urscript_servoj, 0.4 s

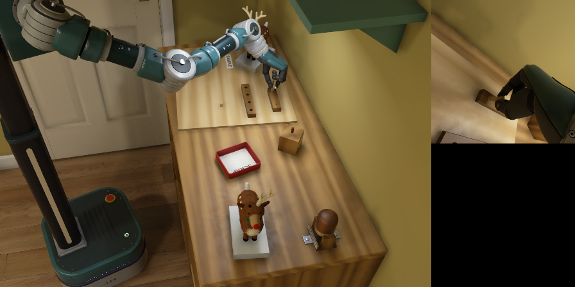R joints 58 22 -57 54 19 -73 53, 723 -240 62, -10 -19 -98, 89 -45 0, 0, tips 15 36 124, 16 54 126, 6 44 68, -10 40 61, -21 39 55. Torso joints 821. Base. Camera -16 -1207 1028, 32 61 -72, 88 -47 0
servoj([1.0198, 0.3927, -0.9937, 0.9436, 0.3233, -1.2790, 0.9165])
rq_move(255)
set_thumb([0.015, 0.036, 0.124])
set_index([0.016, 0.054, 0.126])
set_middle([0.006, 0.044, 0.068])
set_ring([-0.010, 0.040, 0.061])
set_little([-0.021, 0.039, 0.055])
set_torso([0.821])
set_base([0.000, 0.000, 0.0000])

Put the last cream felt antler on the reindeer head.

servoj([1.0257, 0.3861, -0.9929, 0.9283, 0.3245, -1.2742, 0.9106])
set_thumb([0.016, 0.043, 0.122])
set_index([0.017, 0.045, 0.123])
set_middle([0.006, 0.044, 0.065])
set_ring([-0.010, 0.041, 0.058])
set_little([-0.021, 0.041, 0.052])
